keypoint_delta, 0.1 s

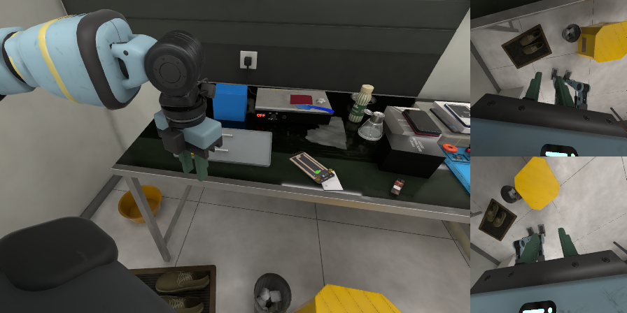R 382 311 11, -1 100 0, 83 1 -55, 38. L -80 312 315, 0 100 0, 83 0 -56, 28. Base. Camera 504, 0 66 75, 100 0 0

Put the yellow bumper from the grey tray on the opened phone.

R500500500 L500500500 B518530485
